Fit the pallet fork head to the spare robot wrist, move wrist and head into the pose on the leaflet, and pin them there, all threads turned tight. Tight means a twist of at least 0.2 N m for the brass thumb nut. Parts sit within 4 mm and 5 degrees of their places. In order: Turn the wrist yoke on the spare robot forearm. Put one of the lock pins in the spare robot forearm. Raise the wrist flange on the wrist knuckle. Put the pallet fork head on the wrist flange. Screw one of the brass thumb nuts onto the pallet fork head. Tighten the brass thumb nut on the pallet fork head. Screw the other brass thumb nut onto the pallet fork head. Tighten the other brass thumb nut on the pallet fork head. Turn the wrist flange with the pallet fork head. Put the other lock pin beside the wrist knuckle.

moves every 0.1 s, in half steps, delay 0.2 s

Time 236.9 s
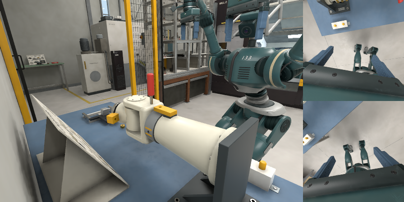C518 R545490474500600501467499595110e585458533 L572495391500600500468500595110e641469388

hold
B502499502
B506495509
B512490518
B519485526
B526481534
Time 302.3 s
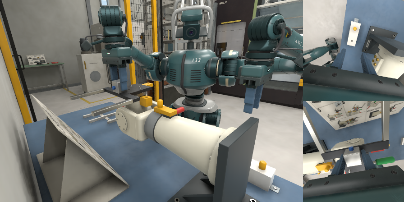C518 R468530381501600500433501574048e461494453 L569544359499600500426500433044e633516386

hold
R500488502
R500470502500502500488
R496444511500504500500
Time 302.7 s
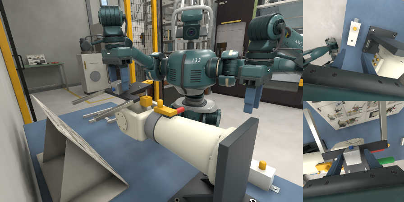C518 R468530381501600500433500574060e462494453 L569544359499600500426500433044e633516386

R488430526500506500500
R473450554500512500500
R457484581500520500500e421476577
R447508595500524500500e406486597
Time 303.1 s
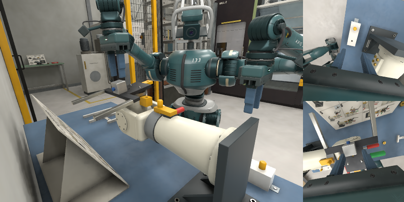C518 R467519385501600500436501576048e463490454 L569544358499600500426500433044e633516386

R449512600502524500500
R451512600502524498500
R448514602502524498500
R446514601500524500500
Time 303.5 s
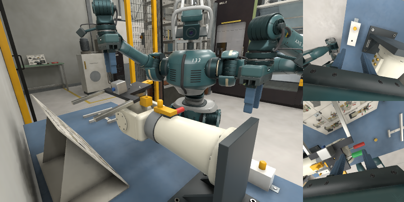C518 R456520405500600500449500586048e446487473 L569544359499600500426500433044e633516386

R448512602500526500500
R449512600502526498500e461520598
R449514600502524498500e470522596
R449514600502524500500
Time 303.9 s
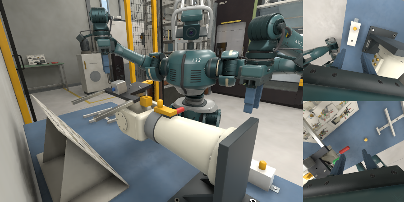C518 R445522426501600499466501594048e434491494 L569544359499600500426500433044e633516386

R448514602502524500500
R445518597502526500500
R440524590502528500500
R436542564502530500500
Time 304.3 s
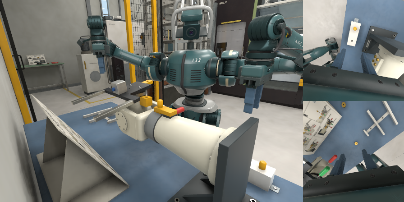C518 R435525447501600500483501598048e428497514 L569544359499600500426500433044e633516386

R430564532500532500500
R431578496500532500500e495526513
R437582469502528500500e495510487
R443582451502526500500e493504466
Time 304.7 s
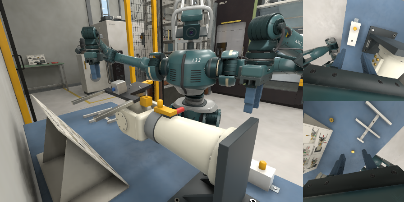C518 R419538458501600499508501600048e426509528 L569544359499600500426500433044e633516386

R444584445500524500500e492506458
R444584445500524502500
R446584446500524502500
R446584444500524502500
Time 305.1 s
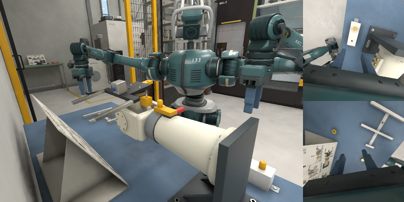C518 R408554449501600500524499597048e425509522 L569544359499600500426500433044e633516386

R446584444498524502500
R446582444498524502500
R446582446498524502500
R455586452500524502500
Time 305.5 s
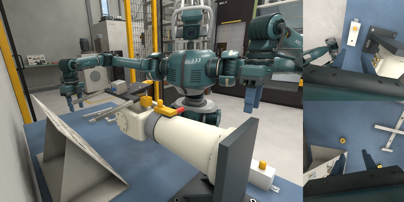C518 R397571438501600501541499591048e423512510 L569544359499600500426500433044e633516386

R467588462500524502500
R482574478498518502500e504530460
R494552489498512500500e504516478
R501526496e501510494
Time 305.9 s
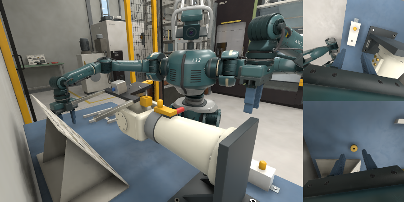C518 R388591430501600501557499582048e425521493 L569544358499600500426500433044e633516386

Re500504500
hold
R500500498
hold
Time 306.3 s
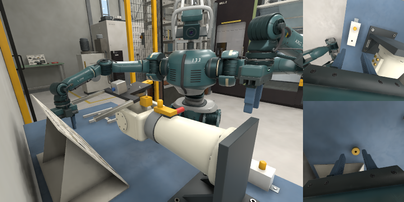C518 R388594429501600500559499581048e425522492 L569544359499600500426500433044e633516386

R502504500500500502500
R504506503
R503508505
R505510505
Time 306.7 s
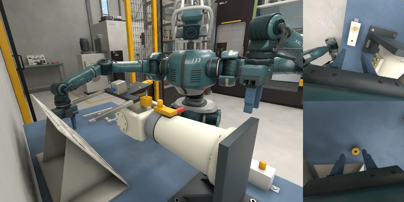C518 R388595429500600500559500581048e425522492 L569544359499600500426500433044e633516386

R505510505
R504510503
R502512502
R500512500
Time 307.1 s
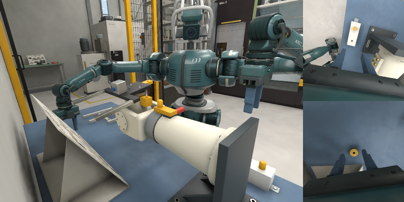C518 R389597430500600500559500581048e424523494 L569544359499600500426500433044e633516386

R500512500
R500510500
R500512500500502502500
R500512500
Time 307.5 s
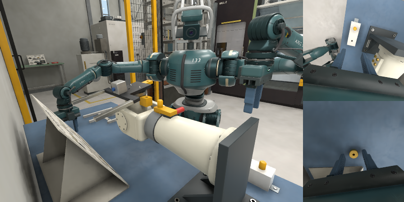C518 R389600430500600500559500581048e424524494 L569544359499600500426500433044e633516386

R500508500500500500500
hold
hold
R500500500500500500460
